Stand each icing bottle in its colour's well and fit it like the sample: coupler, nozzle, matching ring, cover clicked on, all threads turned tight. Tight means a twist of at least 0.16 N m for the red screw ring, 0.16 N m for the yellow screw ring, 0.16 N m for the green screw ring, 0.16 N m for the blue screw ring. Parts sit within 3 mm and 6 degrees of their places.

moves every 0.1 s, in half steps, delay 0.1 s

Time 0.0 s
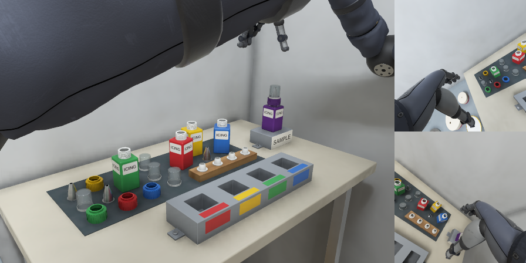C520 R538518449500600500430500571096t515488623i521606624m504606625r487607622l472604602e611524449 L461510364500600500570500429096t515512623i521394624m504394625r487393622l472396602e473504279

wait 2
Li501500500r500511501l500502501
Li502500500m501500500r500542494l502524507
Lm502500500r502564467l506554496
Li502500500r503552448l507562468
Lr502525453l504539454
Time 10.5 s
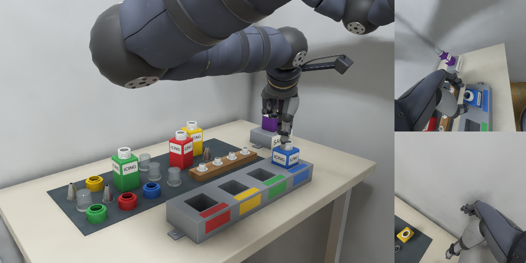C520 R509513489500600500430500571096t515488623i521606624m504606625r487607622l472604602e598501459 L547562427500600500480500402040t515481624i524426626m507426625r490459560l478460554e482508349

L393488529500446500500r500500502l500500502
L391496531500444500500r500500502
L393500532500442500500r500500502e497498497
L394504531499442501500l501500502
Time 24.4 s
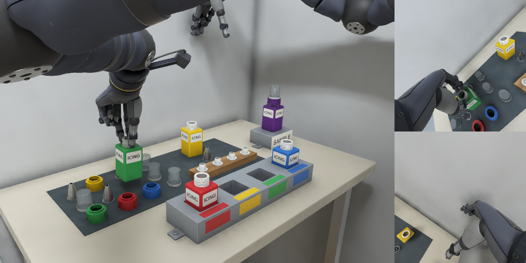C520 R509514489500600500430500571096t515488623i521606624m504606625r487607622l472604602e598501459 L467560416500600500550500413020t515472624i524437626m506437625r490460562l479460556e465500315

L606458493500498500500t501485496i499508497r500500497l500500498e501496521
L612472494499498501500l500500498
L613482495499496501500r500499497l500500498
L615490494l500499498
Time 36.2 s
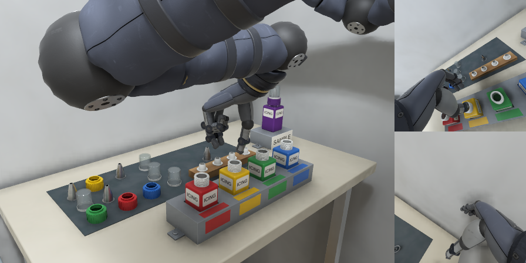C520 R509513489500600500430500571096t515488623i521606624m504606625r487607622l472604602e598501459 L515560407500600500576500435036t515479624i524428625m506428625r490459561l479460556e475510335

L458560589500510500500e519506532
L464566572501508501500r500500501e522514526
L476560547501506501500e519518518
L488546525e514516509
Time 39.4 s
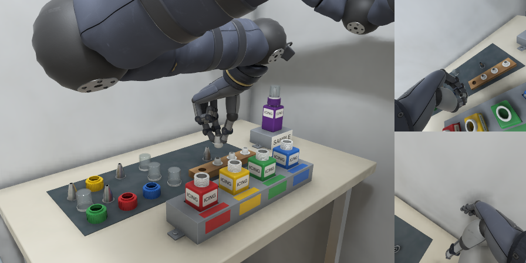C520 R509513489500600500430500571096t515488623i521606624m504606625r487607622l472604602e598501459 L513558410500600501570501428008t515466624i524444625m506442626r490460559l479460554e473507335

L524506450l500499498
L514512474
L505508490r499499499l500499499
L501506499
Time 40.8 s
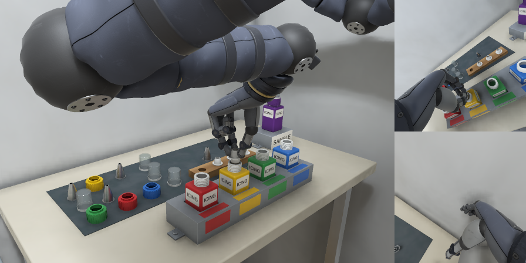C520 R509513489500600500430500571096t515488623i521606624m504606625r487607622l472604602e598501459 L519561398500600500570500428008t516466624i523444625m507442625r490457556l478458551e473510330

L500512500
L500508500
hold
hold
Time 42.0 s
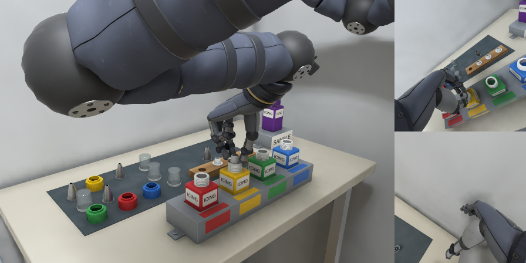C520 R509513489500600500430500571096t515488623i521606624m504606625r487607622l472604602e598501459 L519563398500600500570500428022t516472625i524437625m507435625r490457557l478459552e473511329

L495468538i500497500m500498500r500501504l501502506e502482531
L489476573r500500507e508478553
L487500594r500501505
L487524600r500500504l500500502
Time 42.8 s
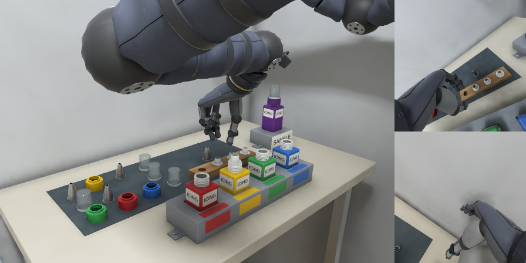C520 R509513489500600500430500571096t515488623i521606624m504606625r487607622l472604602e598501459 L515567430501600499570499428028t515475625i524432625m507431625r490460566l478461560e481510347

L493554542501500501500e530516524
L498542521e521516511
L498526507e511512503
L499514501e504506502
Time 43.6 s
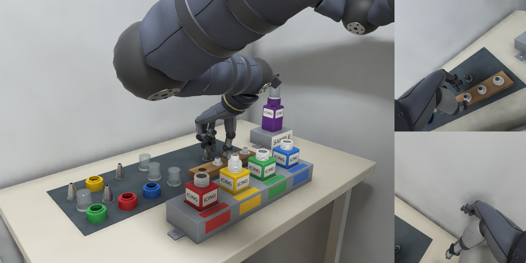C520 R509514489500600500430500571096t515488623i521606624m504606625r487607622l472604602e598501459 L513578438500600500570500428028t515475625i524432625m507431625r490460566l478461560e488513353

L500522497
L500524497t500494500i500505500m500505500
L500520500t500494500i500505500m500505500
L501512501t500495500i500505500m500505500
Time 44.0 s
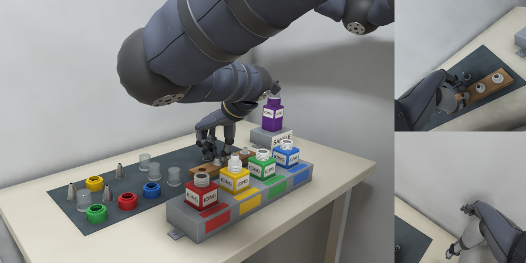C520 R509513489500600500430500571096t515488623i521606624m504606625r487607622l472604602e598501459 L513582438500600500570500428017t515469625i524437626m507436625r490460566l478461560e489515353

L500504500t500495500i500506500m500505500
Lt500499500i500506500m500505500
Lt500497499i500502500m500501500
Lt501492498i499502499m500502499r500500499l501500499
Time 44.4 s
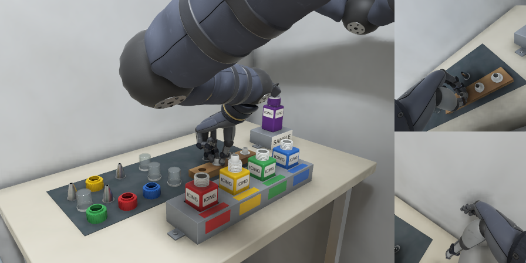C520 R509513489500600500430500571096t515488623i521606624m504606625r487607622l472604602e598501459 L514583438500600500570500428010t515467625i524442626m507442626r490460566l478461560e489516353

Lt501487496i499503498m499503498r500500497l501500497
Lt502485495i499505497m499505497
L500498500i499506498r500500497
L500480500t501488496r500500497l501500497
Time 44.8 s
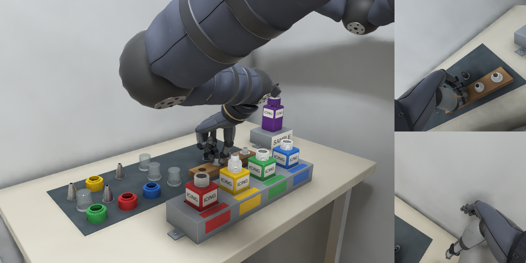C520 R509513489500600500430500571096t515488623i521606624m504606625r487607622l472604602e598501459 L514583438500600500570500428008t515464624i524441625m506441625r490460563l479461557e489516353

L501456499
L513428485r500500497e477472499
L529408464r500500497l500500498e472466496
L549410441e478476491
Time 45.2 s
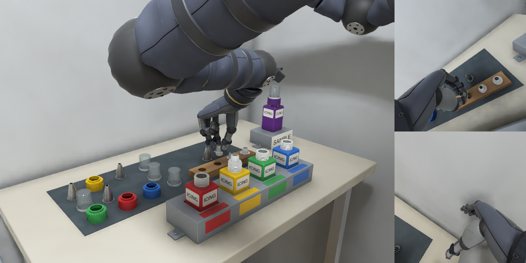C520 R509514489500600500430500571096t515488623i521606624m504606625r487607622l472604602e598501459 L515572436500600500570500428008t515464624i524441626m506441625r490460560l479461555e487513352

L563428424e488490490
L569452419r500499498l500499498e496504493
L563474421e504512496
L551494438e509516497
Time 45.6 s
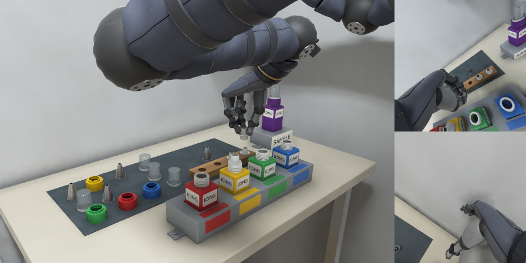C520 R509514489500600500430500571096t515488623i521606624m504606625r487607622l472604602e598501459 L529558420500600501570501428008t515464624i524441626m506441625r490460558l479460552e483510350

L535506459r499499499l500499499
L519510477
L507510490
Lt500490497i498507497r500498499l500499500
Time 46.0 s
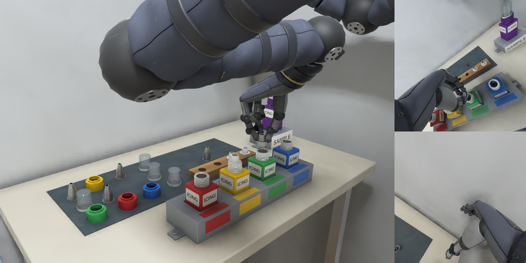C520 R509513489500600500430500571096t515488623i521606624m504606625r487607622l472604602e598501459 L535559412500600500570500428008t515464624i524441626m506441625r490459557l478459551e485513349

hold
hold
L503502500
L504504499
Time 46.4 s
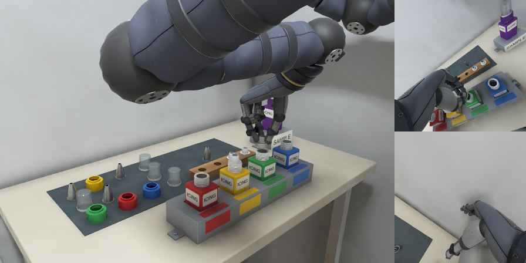C520 R509513489500600500430500571096t515488623i521606624m504606625r487607622l472604602e598501459 L535559412500600500570500428008t514464624i523442625m506441625r490457556l478458551e485513349

L503510497
L501514499
L499516499
L499514499
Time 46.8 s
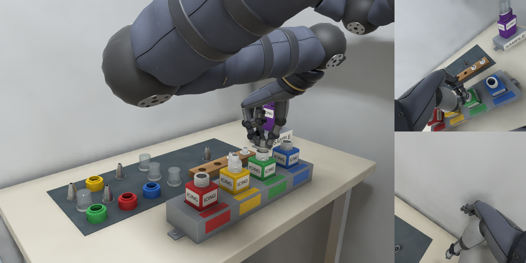C520 R509513489500600500430500571096t515488623i521606624m504606625r487607622l472604602e598501459 L536562412500600500570500428008t514464624i523442625m506441625r490457556l478458551e485514349

L500512500
L501508499
hold
L500502500
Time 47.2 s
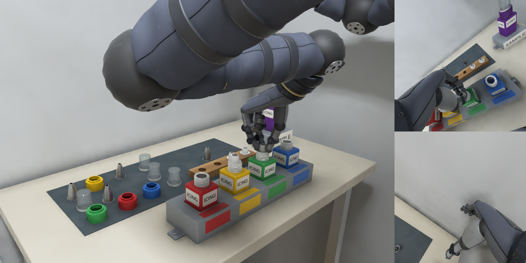C520 R509513489500600500430500571096t515488623i521606624m504606625r487607622l472604602e598501459 L536564411500600500570500428008t514464624i523442625m506441625r490457556l478458551e486515348

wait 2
L500500500t501491498i500505499m500504499
Lt500497499i500502499m500501499
Lt500501500i500499500m500499500
L500500500t500502500i499497500m500498500
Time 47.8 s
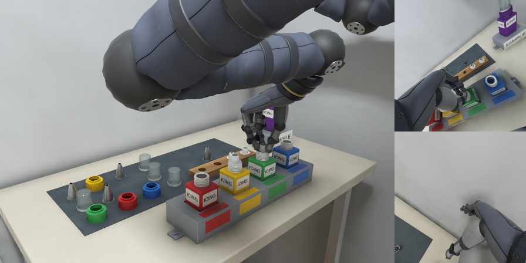C520 R509513489500600500430500571096t515488623i521606624m504606625r487607622l472604602e598501459 L536564412500600500570500428009t514465625i524442625m506441625r490457556l478458551e486515348

Lt500503500i499496500m500497500
L500496500t500504500i500496500m500495500
L500482500t501509500i500492500m500491500r500502504l501502502
L501466507t501507499i501494500m500494500r500501503l500501503
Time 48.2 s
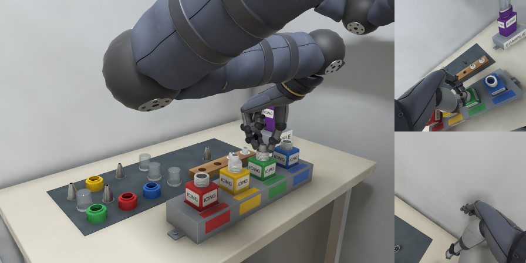C520 R509513489500600500430500571096t515488623i521606624m504606625r487607622l472604602e598501459 L535563412500600500570500428017t514469625i523437625m506437625r490457556l478458551e486515348

L497466541r500502507l501502506e506476530
L493478578r500500504e517474544
L493502600r500500504l500501502e530482549
L494526607r500500502l500500502e540494548
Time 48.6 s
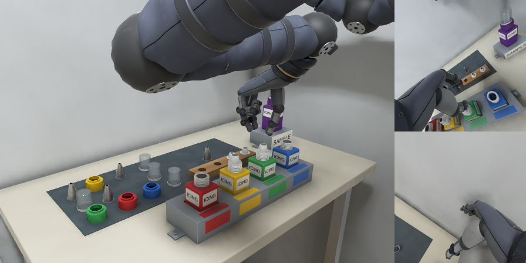C520 R509513489500600500430500571096t515488623i521606624m504606625r487607622l472604602e598501459 L535557423500600500570500428028t515475624i524432625m506432625r490459563l479461557e487511354

L492540606m501500500r500500502e545500545
L493550597r500500502e551504543
L494558585r500500502l501500501e554508537
L495560571r500501501e553512530
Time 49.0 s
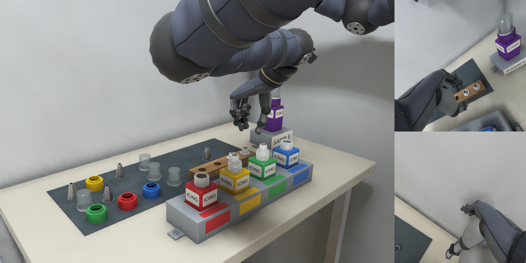C520 R509513489500600500430500571096t515488623i521606624m504606625r487607622l472604602e598501459 L533567445500600499570499429028t515475624i524432625m507432625r490459565l478461558e497510364

L496554548r500501501l500500501e542512518
L498542524
L500526508
L500514503
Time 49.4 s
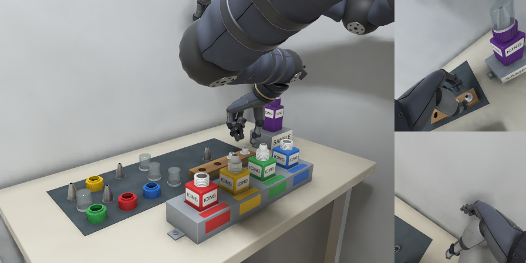C520 R509514489500600500430500571096t515488623i521606624m504606625r487607622l472604602e598501459 L532577454500600499570499428028t515475624i524432625m507432625r490460566l478461559e506513369

hold
hold
hold
L500512497t500497500i500504500m500504500
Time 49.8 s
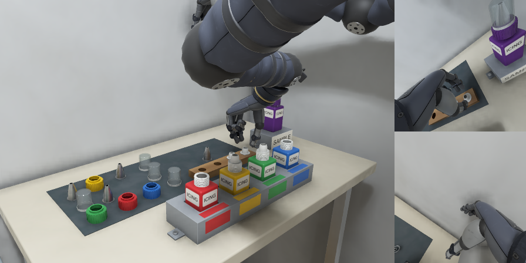C520 R509513489500600500430500571096t515488623i521606624m504606625r487607622l472604602e598501459 L532578455500600500570500428028t515475624i524432625m507432625r490460566l478461559e507513369

L500524497e510518493
L501526499m500504500e514524492
L500520500t500497500i500504500m500504500e513520493
Li500504500m500504500
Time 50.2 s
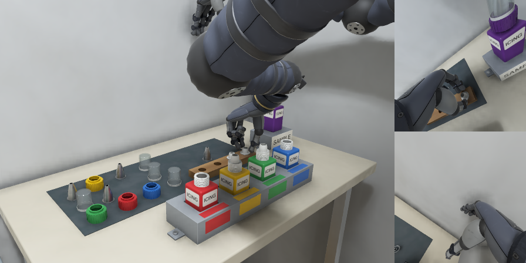C520 R509514489500600500430500571096t515488623i521606624m504606625r487607622l472604602e598501459 L533583454500600500570500428021t515472624i524436625m507436625r490460566l478461559e509516368

Li500504500m500504500
Lt500497500i500504500m500505500
Li500504500m500504500
Lt500497500i500504500m500505500
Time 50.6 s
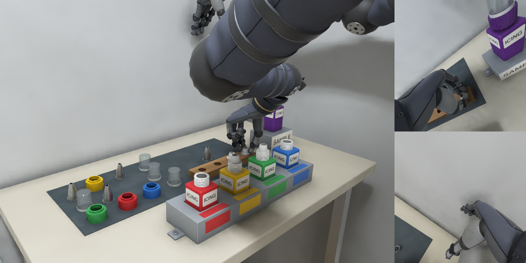C520 R509513489500600500430500571096t515488623i521606624m504606625r487607622l472604602e598501459 L533583454500600500570500428013t515469624i524441625m507441625r490460566l478461559e510518368

Lt500497500i500504500m499500500
Lt500502500i500505500
L501498499t500501500i500502500m500501499
L500482497t500496499i499501499m500504499r500500499
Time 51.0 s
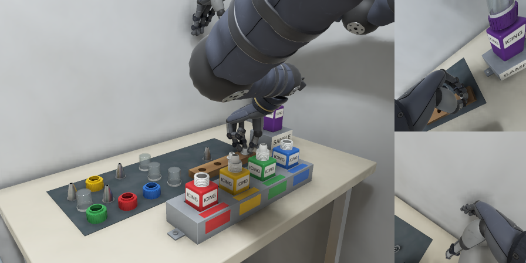C520 R509513489500600500430500571096t515488623i521606624m504606625r487607622l472604602e598501459 L533583454500600500570500428011t515469624i524444626m506442625r490460566l478461559e510518368

L502460496500498500500t501493499i499502499m500505499r500500497l501500498
L510428482t501494499i499501499m500503499
L525406463i499502499m500503499r500500497l501500497
L540410438t500494499i499503499m500504498r500500497e466484490
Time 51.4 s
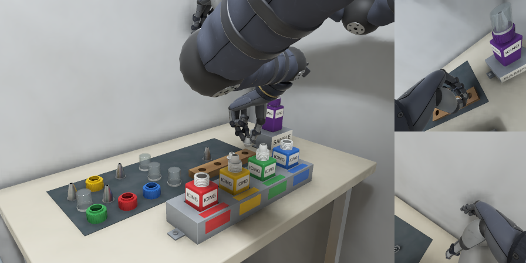C520 R509514489500600500430500571096t515488623i521606624m504606625r487607622l472604602e598501459 L534572452500600500570500429009t515468624i524445625m506443625r490460564l479461558e507516367

L553428420t500493498m500505498r500500497l500500498e475492488
L559452411t500492498r500500497l500500498e486506485
L556474414t500491497i499504498m499506497r500500497l500499498e498514486
L543494432t500490497l501499498e503516489
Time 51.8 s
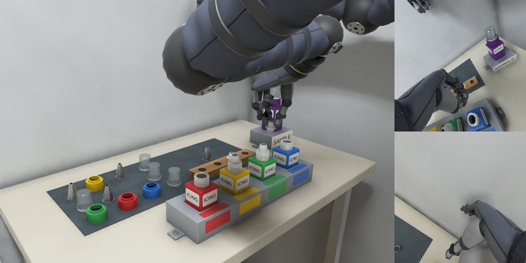C520 R509513489500600500430500571096t515488623i521606624m504606625r487607622l472604602e598501459 L545558435500600501570501429008t515467624i523445625m507443626r490460560l479460555e501514364

L531506454t500489497i499505499m499508497r500499497l500499498
L518510475l500499498
L506508492
L501504499
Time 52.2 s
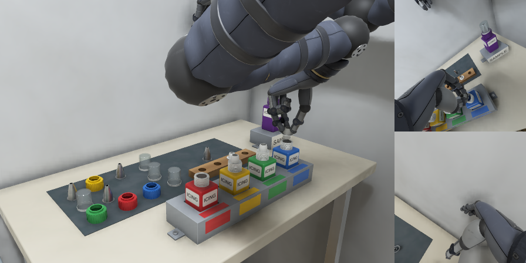C520 R509513489500600500430500571096t515488623i521606624m504606625r487607622l472604602e598501459 L551559426500600500570500429007t515467624i523446625m506444626r490459557l479459552e502518362

Lr499499499l500499499
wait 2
L499502501r500498499
L497504503
L499510501
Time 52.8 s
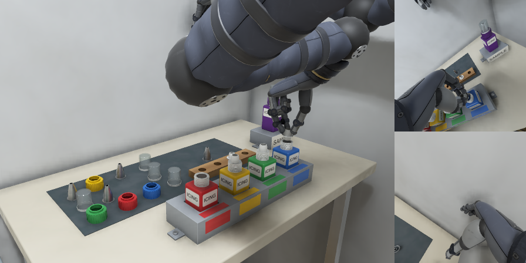C520 R509513489500600500430500571096t515488623i521606624m504606625r487607622l472604602e598501459 L551559426500600500570500429007t515467624i523446625m506444626r490458556l478458551e502518362

L500514500
L499516499
L499516499
L500512500
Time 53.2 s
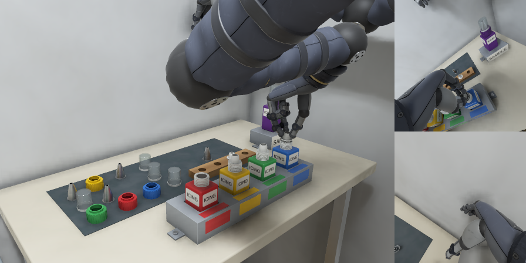C520 R509513489500600500430500571096t515488623i521606624m504606625r487607622l472604602e598501459 L551562426500600500570500429007t515467624i523446625m506444626r490457556l478458551e502519362

L500508500
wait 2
Lt500495499i500502499m500504498
L500504500t500501500i500501500m500501500
Lt500502500i500498500m500498500
Lt500503500i500497500m500497500
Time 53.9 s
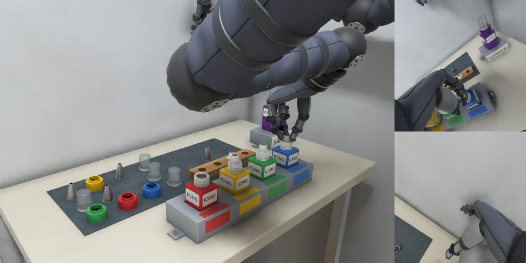C520 R509513489500600500430500571096t515488623i521606624m504606625r487607622l472604602e598501459 L551563426500600500570500429009t515468624i524446626m506444626r490457556l478458551e503519361

Lt500503500i500496500m500496500
L499498499t500507500i501488500m500489500r500501502l500501501
L499484499i500488500m500487500r500504503l501502505
L496468504t500503500i500491500r500501505l500501503
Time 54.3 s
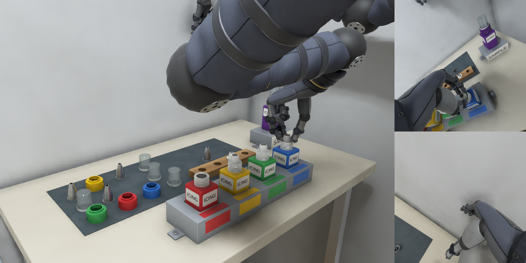C520 R509513489500600500430500571096t515488623i521606624m504606625r487607622l472604602e598501459 L551563426500600500570500429021t514473624i524438626m506436626r490457557l478458552e503520361

L477458519m500497500r500501504l501502505
L454462532t501499500m500501500r500499505l500501504e473468506
L435492545r500501505e469474499
L426526553r500501504e475488491
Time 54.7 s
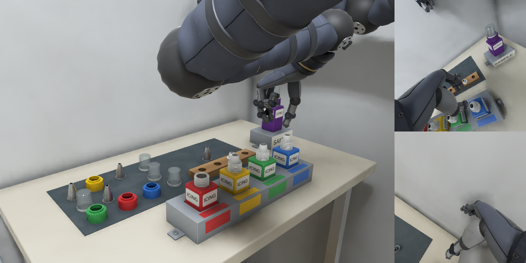C520 R509513489500600500430500571096t515488623i521606624m504606625r487607622l472604602e598501459 L544556431500600500570500429029t515475624i524432626m506431625r490459563l478461558e499515363

L428548551r500500502l501500501e485498487
L432558547r500500501l501500501e492504488
L445566538e500510492
L457568530e506514495
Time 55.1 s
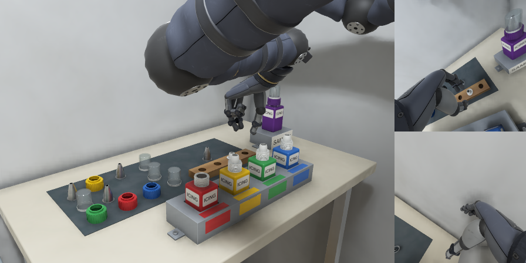C520 R509514489500600500430500571096t515488623i521606624m504606625r487607622l472604602e598501459 L528566442500600499571500429028t515474624i524432626m506431625r490460566l479461559e496514361

L472556520
L486540511
L496524504
L500512500
